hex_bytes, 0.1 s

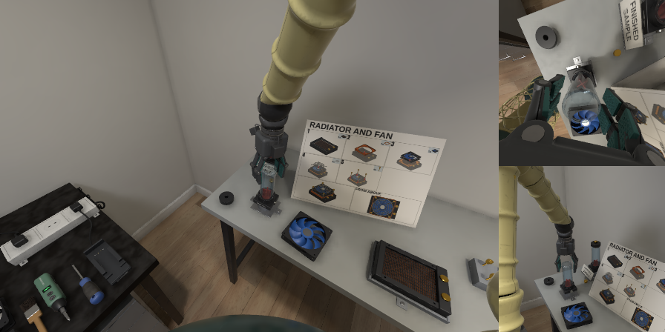R 61 424 475, -1 100 -1, 92 1 39, 68. Base. Camera 588, 0 64 77, 100 0 0

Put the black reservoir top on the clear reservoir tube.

8057F37747FF7FE71C642800800800
